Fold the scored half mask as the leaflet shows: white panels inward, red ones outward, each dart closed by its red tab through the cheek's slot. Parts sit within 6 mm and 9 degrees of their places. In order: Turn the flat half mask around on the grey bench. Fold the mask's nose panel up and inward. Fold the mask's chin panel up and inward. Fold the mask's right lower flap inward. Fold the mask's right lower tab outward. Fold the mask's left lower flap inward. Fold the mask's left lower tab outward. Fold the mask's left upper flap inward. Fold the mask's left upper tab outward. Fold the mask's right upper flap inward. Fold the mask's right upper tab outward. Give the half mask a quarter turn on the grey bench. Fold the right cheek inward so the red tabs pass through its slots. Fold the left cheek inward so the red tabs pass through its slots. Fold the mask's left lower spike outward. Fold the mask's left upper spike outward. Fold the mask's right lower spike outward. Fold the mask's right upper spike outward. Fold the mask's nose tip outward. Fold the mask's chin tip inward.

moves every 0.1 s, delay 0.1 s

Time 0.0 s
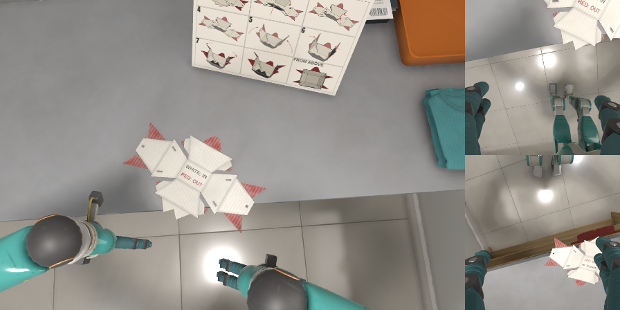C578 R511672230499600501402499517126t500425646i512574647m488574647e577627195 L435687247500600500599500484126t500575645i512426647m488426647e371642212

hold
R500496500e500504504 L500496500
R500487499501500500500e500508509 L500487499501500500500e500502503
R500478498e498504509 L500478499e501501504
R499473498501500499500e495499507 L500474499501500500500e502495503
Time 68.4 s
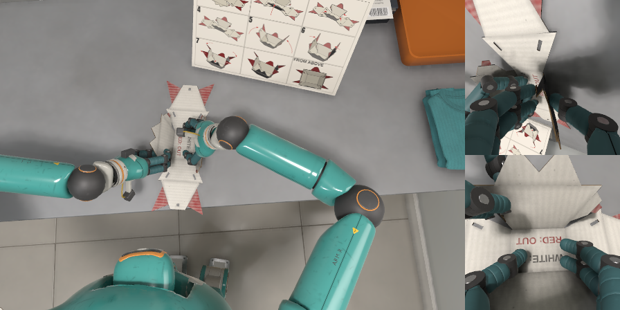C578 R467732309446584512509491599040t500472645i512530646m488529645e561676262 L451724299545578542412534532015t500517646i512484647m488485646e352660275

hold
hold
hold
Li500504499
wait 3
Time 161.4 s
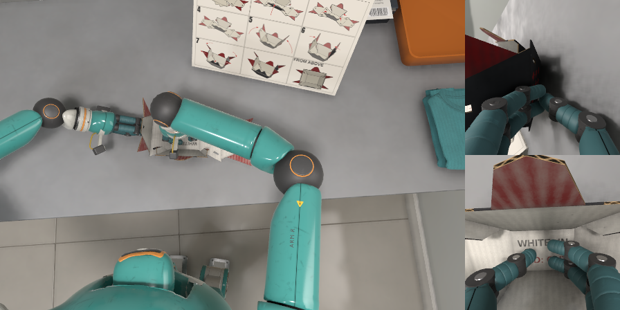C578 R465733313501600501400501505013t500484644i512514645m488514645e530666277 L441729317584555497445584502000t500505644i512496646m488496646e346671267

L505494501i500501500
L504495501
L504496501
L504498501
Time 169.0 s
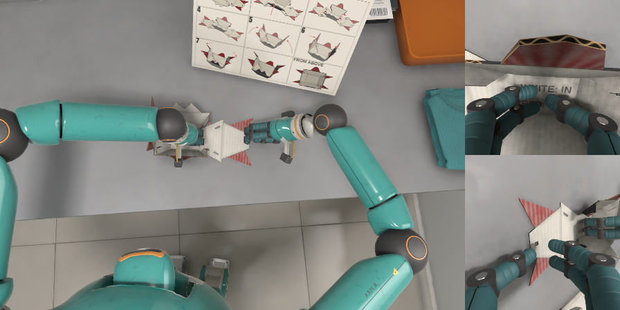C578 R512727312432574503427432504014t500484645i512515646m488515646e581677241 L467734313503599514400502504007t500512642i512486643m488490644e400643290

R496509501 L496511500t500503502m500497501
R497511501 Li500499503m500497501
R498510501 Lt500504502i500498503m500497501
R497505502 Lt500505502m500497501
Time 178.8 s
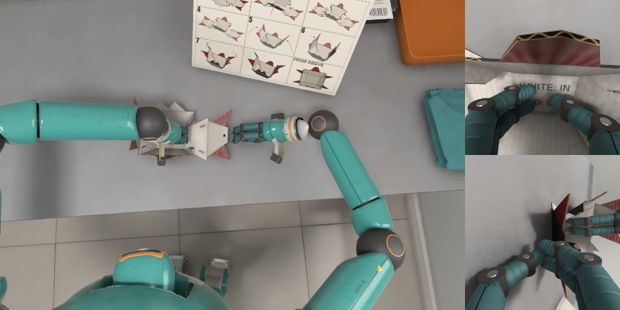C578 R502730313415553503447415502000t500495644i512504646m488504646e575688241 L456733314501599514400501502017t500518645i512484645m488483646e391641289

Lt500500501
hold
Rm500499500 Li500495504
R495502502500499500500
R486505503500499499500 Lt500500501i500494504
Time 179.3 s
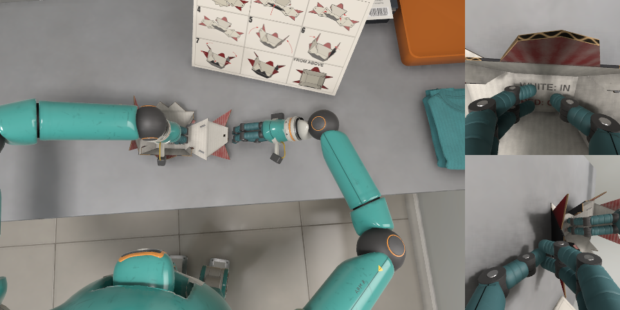C578 R502730313415553503447415502000t500495644i512504646m488504646e575688241 L456733314502599514400501502017t500518645i512485646m488483646e391641289

R479505503 Li500493504
R476502502
R475501502e493501508 Li500492504
R475501502
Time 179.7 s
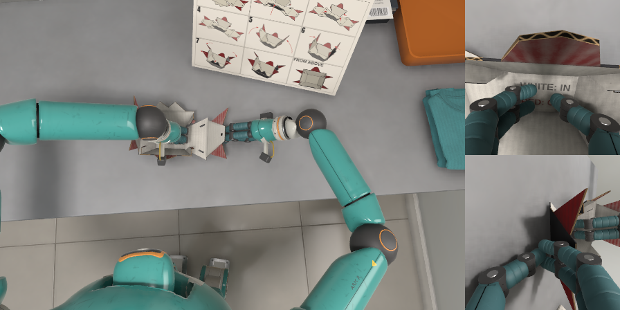C578 R494731314416554502446416502000t500495644i512504646m488504646e572689244 L456733314502599514400501502017t500518646i512485646m488483646e391641289

R476500502t500501500i500498500 Li500491504
R480499503
R484498503t500502500
R486495504t500501499 Li500490504
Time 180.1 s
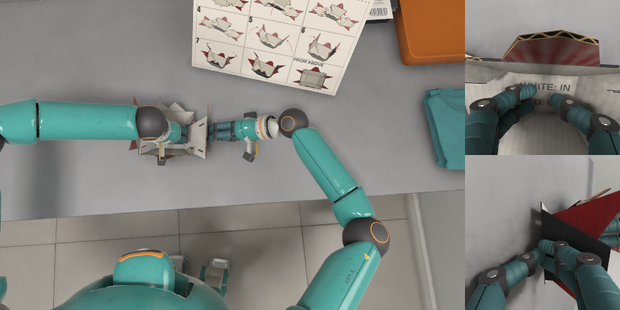C578 R484731314416554502446416502000t500495645i512503646m488503646e568690247 L456733314502599514400501502017t500518646i512485646m488483646e391641289

R485493505t500502499
R485493504t500502499i500503501 Li500489504
R487495502 Lt500499501i500488505
R488497501t500511495i500497499m500496499 Li500487505
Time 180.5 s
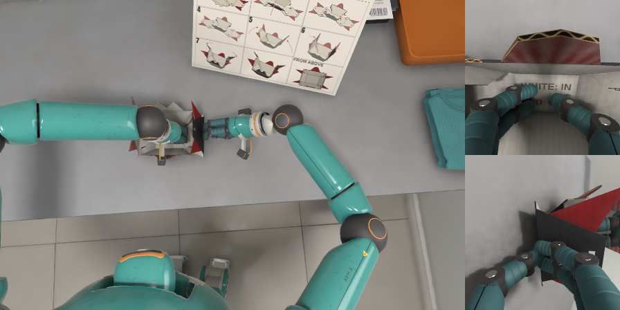C578 R481727315416554502446416502000t500493645i512499644m488501644e567689249 L456733314501599515400501502017t500518646i512486646m488483646e391641289

R489500501t500520489i500490495m500489495 Li500486505
R490502501t500523486i500487493m500486493 Lt500499500
R491501501i500486493 Li500485504
R504499502i500485492 L500501502
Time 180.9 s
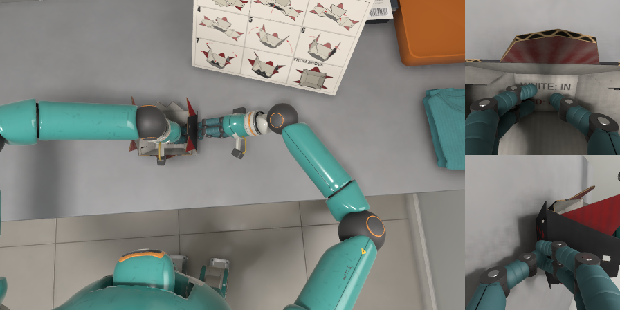C578 R477726315416554502446416502000t500497643i512500644m488501644e566689250 L456733314501599514400501502016t500518646i512485646m488483646e391641289

Rt500520488
Lt500501500i500487504
Li500491503
Rt500519488 Li500493502
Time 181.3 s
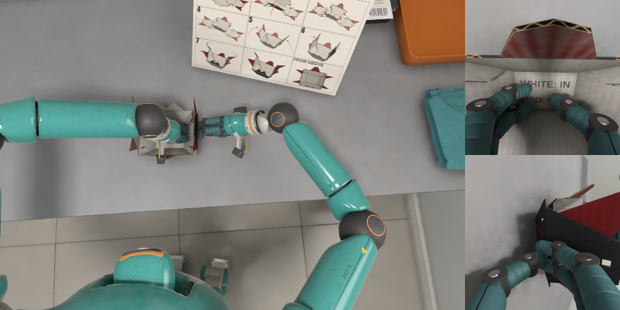C578 R478725316416554502446416502000t500498643i512500644m488501644e567689250 L456732315501599514400501502020t500517646i512478648m488483646e391641289

Rt500517490i500488494m500488494 L500504499i500496501
R501502500t500511493i500493496m500493496 Li500497500
R500502500t500504497i500498499m500498499 Li500499500
R496501500t500498500i500502501m500503501 L500509498i500499500
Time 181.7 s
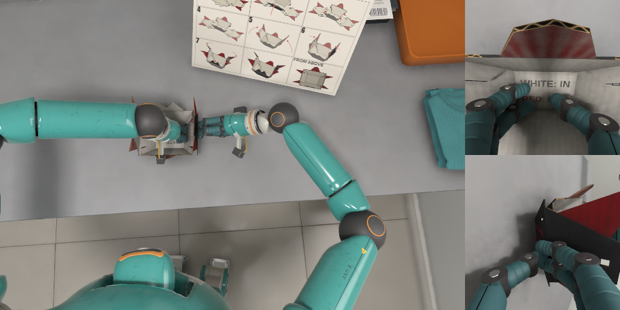C578 R478725316416554502446416502000t500498643i512500645m488501644e567689250 L456732315501599514400501502021t500518646i512477649m488483646e391641289

R492499501t500498500i500503501m500503501 L500514497i500501500
R497499501m500503501 L498514497i500501500
R507500500 L497513497i500501501
R514498500500500498500t500497500i500504501m500504501
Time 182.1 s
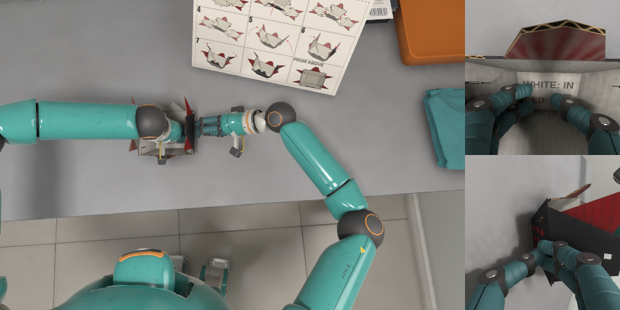C578 R477724316416554502446416502000t500495644i512502645m488503645e566688251 L457733315503599515400502502020t500518646i512479647m488483646e391641289

R516494500500500496500t500492501i500509502m500508502 L497513497i500502502
R516492501500500495500t500488501i500513501m500511501 Li500503502
R516492501499500495500t500490501i500511501m500509501
R516492501499500494500t500495501 Li500503502
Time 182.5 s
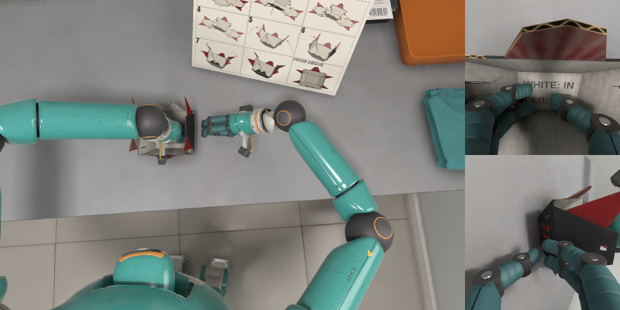C578 R484722315419559503441419502009t500486645i512512647m488512647e570684249 L457733315503599515400503502020t500519646i512480647m488483646e391641289

R515492501500500494500i500503500 Li500504501
R510495500500500496500
Ri500499500 Lt500499499i500504501
R500500501
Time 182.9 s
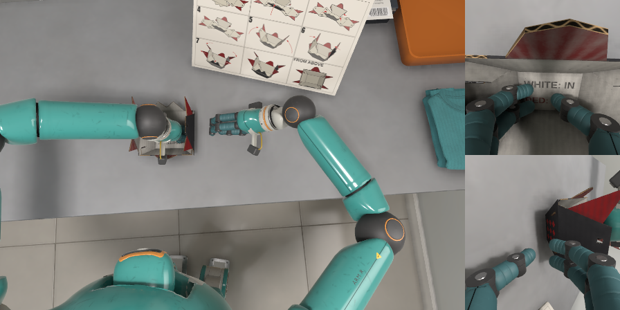C578 R490720315423564502436423502016t500483645i512516647m488516647e573680249 L457733315503599515400503502020t500519646i512481647m488483646e391642289

Rt500501500m500499500 Lt500498499i500505501
hold
Lt500499500
Lt500500501
R499501500 Li500504502
hold
R499501500 Lt500501500
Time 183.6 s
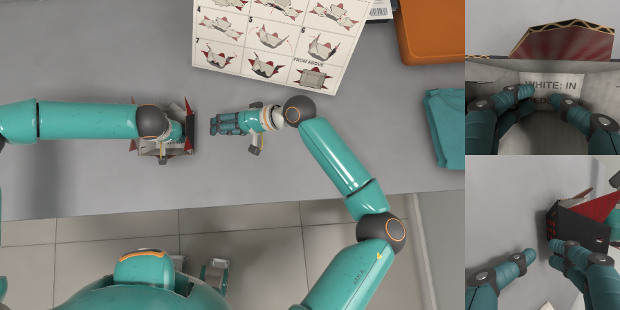C578 R490720315423564502436423502014t500484645i512515647m488515647e573680249 L457733315504599515400503502017t500517645i512482647m488483646e391642289

Li500504501
Lt500501500
R497502501500499501500t500505500i500494500m500494500 L494510497
R491507502500499504500 L494502497
R486512502500498507500t500505500i500494499m500494499 L494498498500499503500
R484513502500498508500t500505500i500494499m500494499e488514503 L496500499501498502500
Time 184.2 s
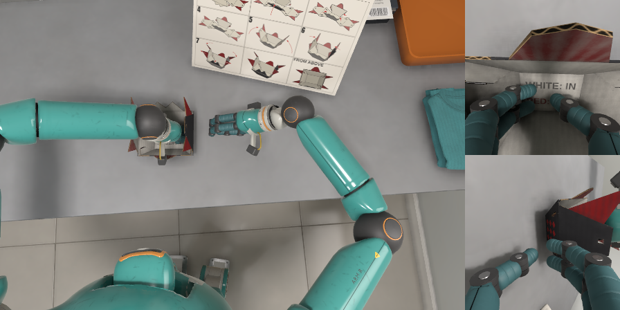C578 R488721315421562502438421502007t500487645i512512647m488511647e571682250 L456733314503599514400502501017t500518645i512485647m488483646e390641289

R487511501500498507500t500505500i500494500m500494500 L498505500501497500500i500500499
R493507500t500505500m500496500 L499510500i500498499
Rt500504498i500497499m500497499 L499512500i500496500
Rt500513494i500491495m500490495 Li500495501
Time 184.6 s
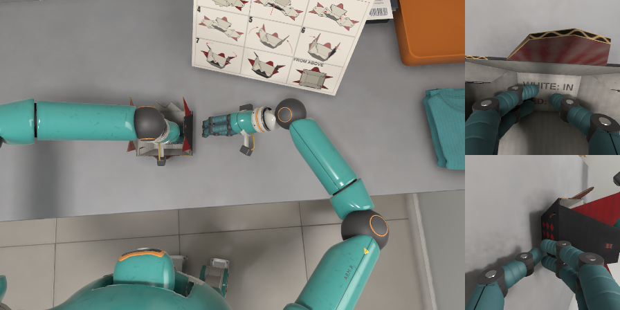C578 R482725316416554499446416500000t500493645i512505647m488505647e567687250 L455733314502599515400502498016t500518645i512487646m488483646e390641289

Rt500520489i500484492m500484492 L499511500i500494501
Rt500517491i500487494m500486494 Li500494502
Rt500509496i500493497m500492497
Rt500502499i500498499m500498499 L499510499500500500500i500494503
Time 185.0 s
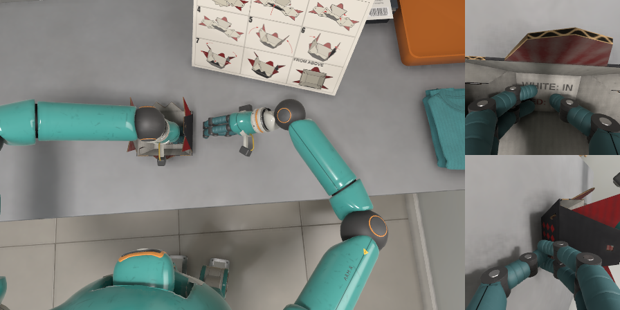C578 R482725316416554499446416500000t500498644i512502645m488502645e567687250 L455733314501599515400501498016t500517644i512486645m488483646e390642289

Rt500499500i500501500m500501500 Lt500502502i500493503
R502500502 Li500493504
Rm500499500 Li500492504
Ri500499500
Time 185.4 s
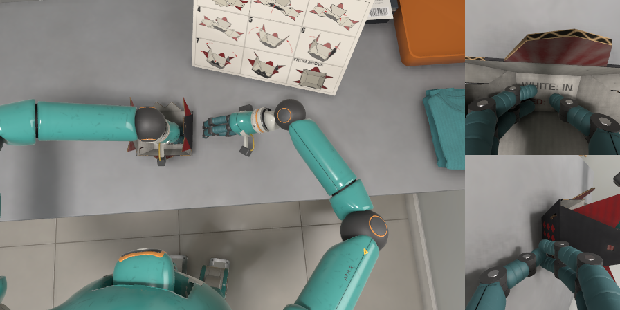C578 R482725316416554499446416500000t500495644i512504646m488504646e567687250 L455733314501599515400501498016t500517645i512485645m488483646e390641289

Lt500503502i500491504
R500501501 Li500490504
L500511500
R495501501 Li500489505
R488501500 Lt500504502
R486501500 Li500488505
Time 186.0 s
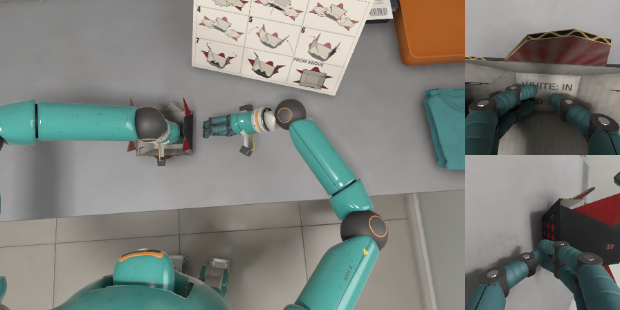C578 R482725316416554500446416500000t500495644i512504646m488503647e567688251 L455733314501599515400501498015t500517645i512486645m488483646e391641289

R487500501 Lt500504502i500487505
R490500501 Li500486505
R493500501499500500500t500502500i500498500m500498499 Li500485505
R495500501
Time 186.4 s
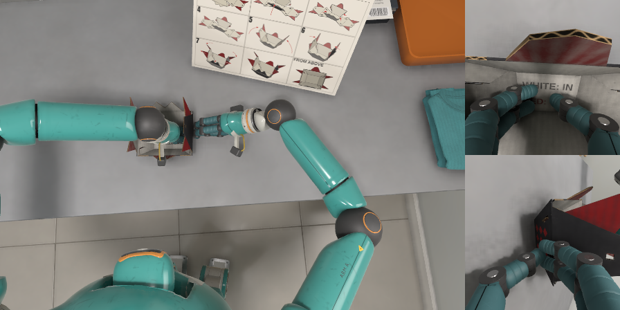C578 R476725315416554499446416500000t500495644i512504646m488503647e565688252 L455733314501599515400501498016t500517646i512486646m488483646e391641289

R496500501 Lt500505502i500484505
R497500501t500501500i500499500m500499500 Li500483505
hold
R502500501i500501500m500501500 Li500482505
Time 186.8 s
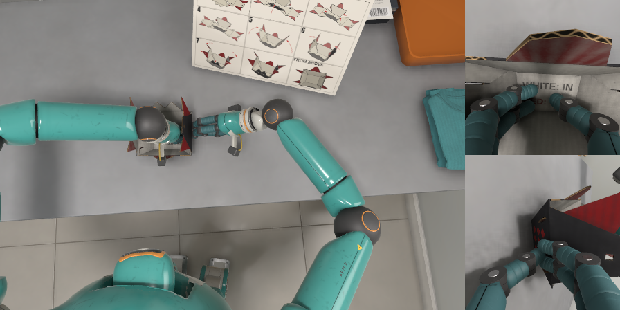C578 R475725315416554499446416501000t500495645i512502646m488502646e564688253 L455733314501599515400501498016t500517646i512486646m488483646e390641289

R508499501t500501499 Li500481505
R514497501500500499500t500499500i500502500m500503500
R517495501500500497500t500493500i500506500m500507500 Li500480505
R517493502500500495500t500490500i500510500m500510500 Lt500506501i500479505
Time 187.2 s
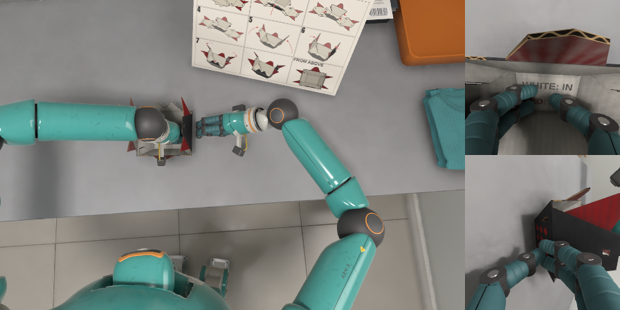C578 R480723315417556499444417500000t500493645i512505646m488506646e567687251 L455733314501599515400501498016t500517646i512486646m488483646e390641289

R516492502500500494500t500491500i500510500m500509500
R516492501500500494500 Li500478505
R516493501500500495500 Lt500506502i500477506
R511495501500500496500
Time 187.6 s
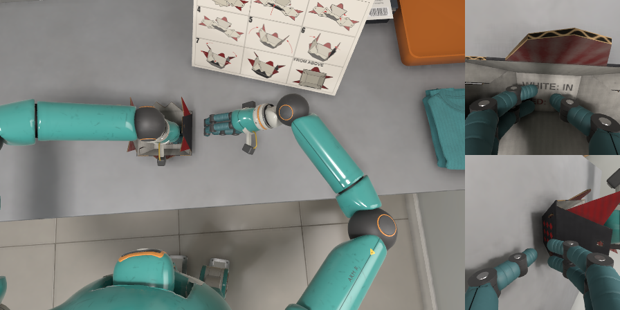C578 R486720315422562499438422500013t500485645i512514646m488514646e570682251 L455733314501599515400502498016t500518645i512486645m488483646e390642289

Re503493501 Li500476506
Li500475506
hold
R501500502 L499510500i500474506
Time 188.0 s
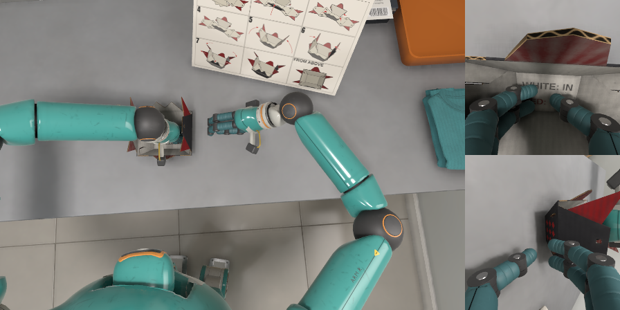C578 R488719315423564500436423500014t500484645i512515646m488515646e571679251 L455733314502599515400502498016t500518645i512486645m488483646e390642289

R501499502 L499509500t500507503i500473506
R500498502e504503502 L500508500i500473506e501504505
Re508508504 Le499507509
Re510512506 Lt500504501e496512511
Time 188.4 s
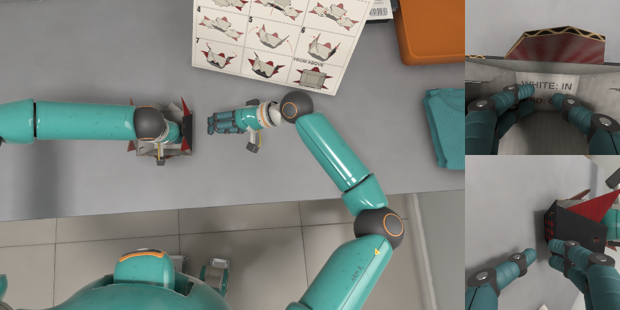C578 R488719315423564499436423501014t500484645i512515646m488515646e573681252 L455733314501599515400502498021t500520646i512482647m488483646e389642291

R500498502e510511506 L500510500t500503501e495515510
R500499501e509511506 Le496516509
R500500501e507511505 L500511500t500502501e497515508
Re505510504 L500512499e499514506
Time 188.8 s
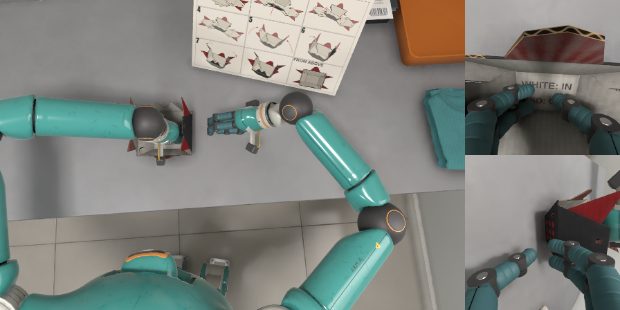C578 R488719315423564500436423500014t500484645i512515646m488515646e576686255 L455733314502599515400502498021t500520646i512482647m488483646e386646294

R501501502e503507503 Le500512505
Lt500501501
hold
Lt500501500i500478504
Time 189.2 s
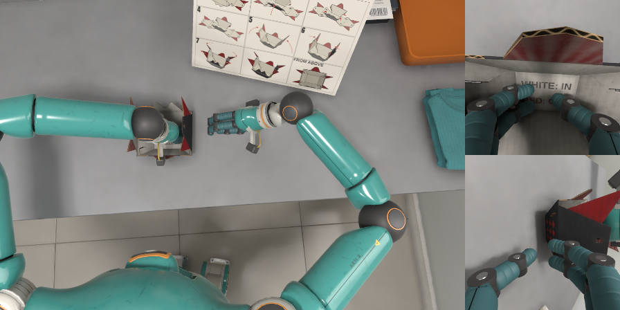C578 R488719316423564500436423500014t500484645i512515646m488515646e577688256 L455733314502599515400502498020t500520646i512482647m488483646e386648295

R500503500 Lt500501500i500478505
Li500479505
R500502501499500500500t500498500i500502500m500502500 Lt500501500
R494487505494504493500t500495500i500504500m500505500 Lt500499500
R486467510486509484500i500504500 Li500479505
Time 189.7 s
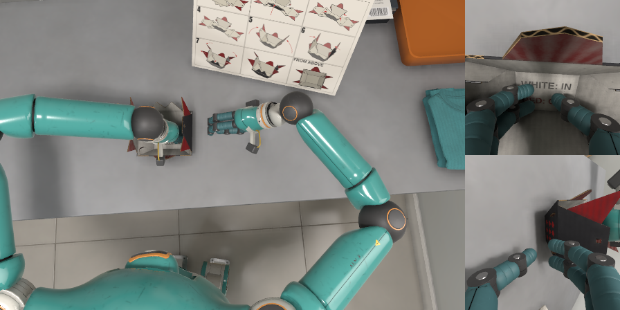C578 R488719315423564499436423500014t500484645i512515646m488515646e577688256 L455733314502599515400502498020t500520646i512482647m488483646e386648295

R480456515481512478500 Li500479505
R478457517478513475500 Li500480505
R477466516477513474500
R476477516478514474500 Lt500498499
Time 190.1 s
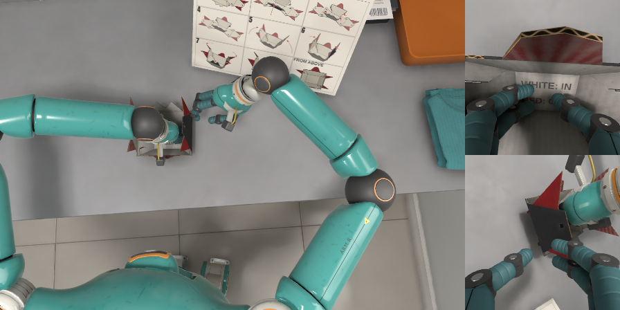C578 R481703320444582490419449529023t500479645i512519646m488519646e564671273 L455733314502599515400502498020t500520646i512482647m488483646e386648295

R478488515480513476500 Li500481505
R482496514483510480500
R485500512485509482500
R490501508490506488500 Li500481505
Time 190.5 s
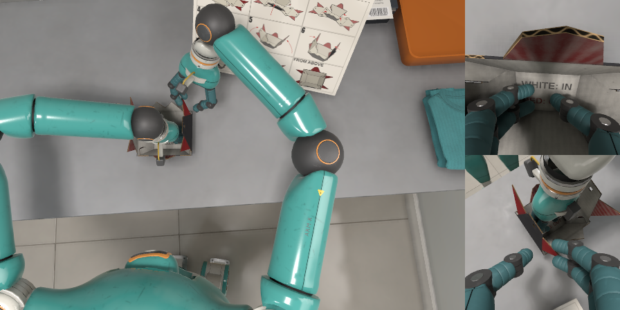C578 R472696325472591470416492553023t500479645i512519646m488520646e534658286 L455733314502599515400503498018t500518645i512482647m488483646e385648295

hold
hold
hold
Li500481505
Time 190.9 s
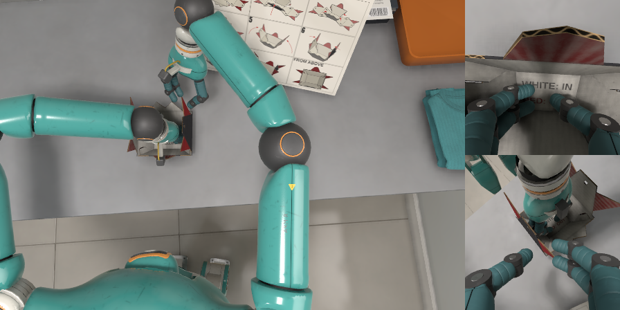C578 R469696327480591463419506558023t500479645i512519646m488520646e523655288 L455733314503599515400503498018t500518645i512482646m488483646e385648295

hold
hold
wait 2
R497507497500501500500
R495513493500502499500
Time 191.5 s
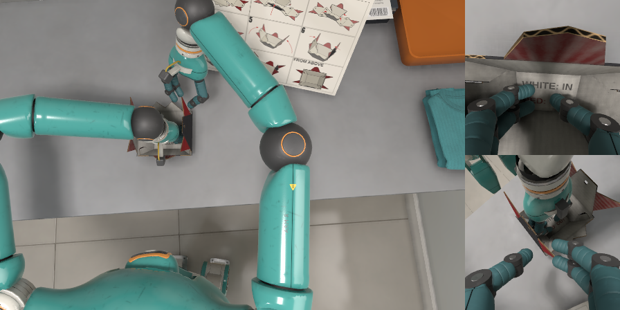C578 R469697326480591464419505558023t500479645i512519646m488520646e524656288 L455733314503599515400503498018t500518645i512483646m488483646e385648295

R496516493500502499500e510506499
R497516494500502500500
R498515495500502501500
R498514496500504501500
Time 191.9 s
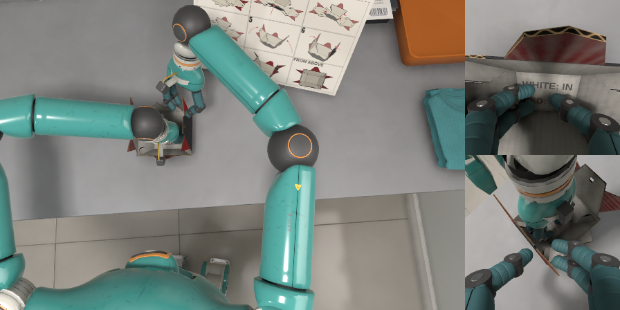C578 R467703323480591464420506560023t500479645i512519646m488520646e527658287 L455733314503599515400503498018t500518645i512483646m488483646e385648295

R501509497501514503500
R504504498503524506500
R509501498505529508500
R512500498507530509500
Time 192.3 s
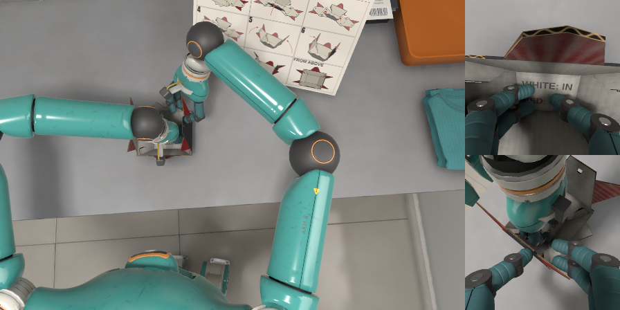C578 R467706322466591475438499579023t500479645i512519646m488520646e537662285 L455733314503599515400503498018t500518645i512483646m488483646e385648295

R513500499505529507500e547502479 Li500482506
R513501499502529505500m500499500
R510502498499530504500
R508503497496531502500m500498500
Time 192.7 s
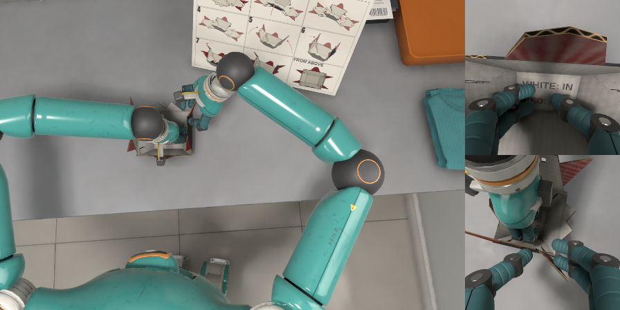C578 R472705322452588499478489597024t500479645i512519646m488521647e558664277 L455733314503599515400503498018t500518645i512483647m488483646e385648295

R507503496492531501500t500500501
R506503495489528502500t500500501m500497499
R504503493486520503500 Li500481505
R503504492484512505500m500497499
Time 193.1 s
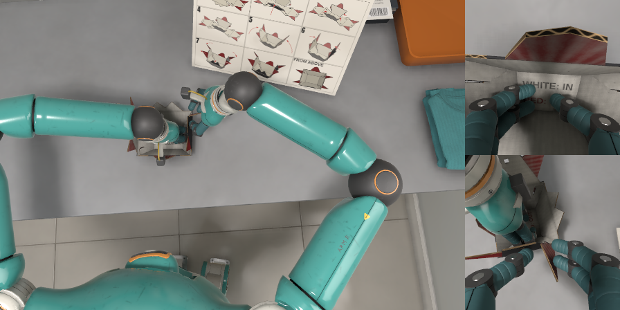C578 R475706319451587509521502598023t500480646i512519646m488520647e565663272 L455733314503599515400503498018t500518645i512483647m488483646e385648295

R502504491485502507500
R501504492488495509500e501510499 Li500481505
R500503495493495506500
R500501500499499501500
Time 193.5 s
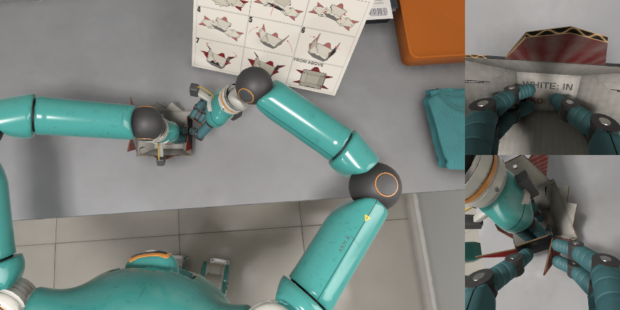C578 R475707315442581493521524595023t500480646i512520647m488519646e566666271 L456733314503599515400503498018t500518645i512483647m488483646e385648295

R499499506506503495500
R500497511512505491500 Li500480505
R499496513517494492500
R498495513519480495500
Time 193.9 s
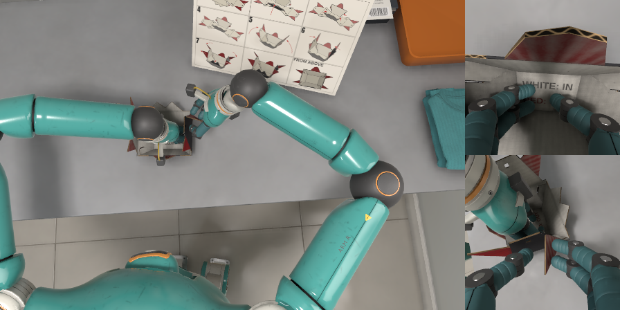C578 R475706319450586505522507597022t500480646i512520647m488518646e565663272 L455733314503599515400503498018t500518645i512483647m488483646e385648295

R502491509515476498500m500501500
R507485505509480500500
R511481502504488501500
R513480501501494501500
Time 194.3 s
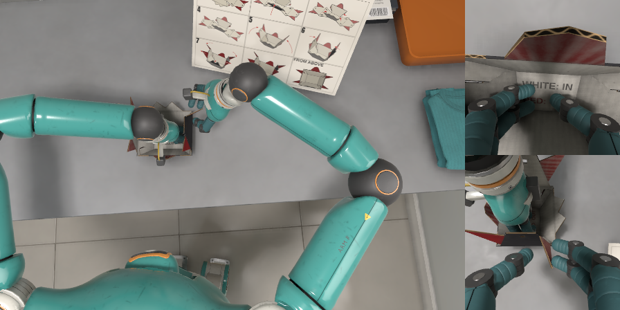C578 R477700321450586505493490599023t500480646i512520647m488519646e565662272 L455733314503599515400503498018t500518645i512483647m488483646e385648295

R509487501500497500500
R503496501500499500500 Li500481505
hold
hold
R502501496507485495500e499494501 L499504499
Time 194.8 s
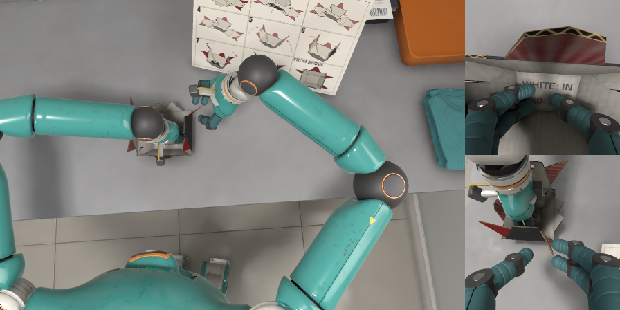C578 R480696321449586504491490599023t500480646i512520647m488519646e566660271 L455733314503599515400503498018t500518645i512483647m488483646e385648295

R504500490515469490500 L499497500498500502500
R504499487518463489500 L500496503489501500500
R503499486518462489500 L500498506479501498500i500490501
R501500487518462489500 L500499507474501496500i500510497
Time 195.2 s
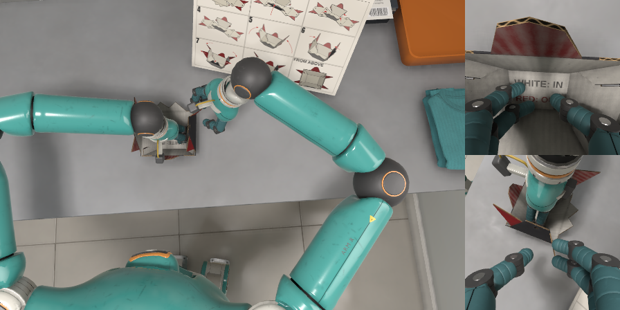C578 R482696316460591504448474581023t500480646i512520647m488519646e565658272 L455731315503600503400503499026t500518645i512466651m488483646e385651296

R499500487518463488500e496492502 L500499507474501495500i500516496
R496500487517464489500e495491502 L501502506479501496500i500515496
R493501487516465489500 L501505504486501497500
R490501488516466489500 L500510502493501499500
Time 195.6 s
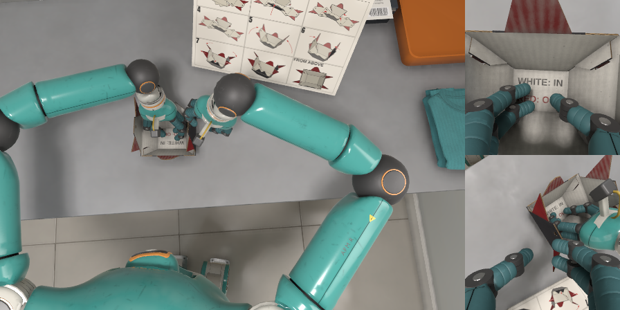C578 R481696311471595510413469539023t500480646i512520647m488519646e564655272 L455731316508596472400508498020t500518645i512479648m488483646e388658297

R487502488516466490500 L499514500
R485501489516466490500 L499510500
R483501490516467490500 Lt500501501m500500501
R483501491516467490500
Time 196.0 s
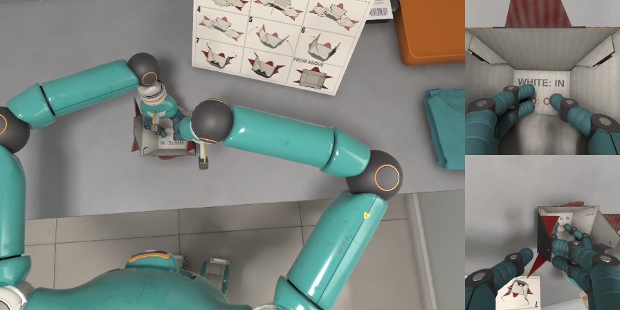C578 R476696306478595521403482483023t500480646i512520647m488519646e560654275 L455733317509593466400509499018t500517645i512482647m488483646e390661297

R485501491514469490500e491493505
R491500495509481494500 Lm500500502
R496500499503493498500
hold
